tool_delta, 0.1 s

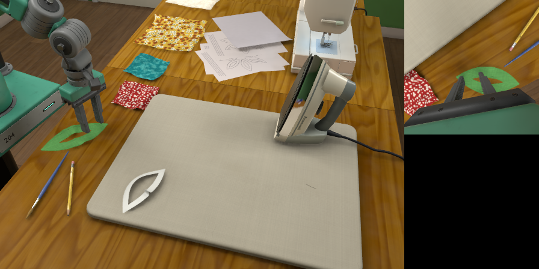R -307 698 819, 0 100 0, -58 0 -81, 41. Camera 730, 0 67 74, 100 0 0

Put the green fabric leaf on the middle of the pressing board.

R501504513499499498500
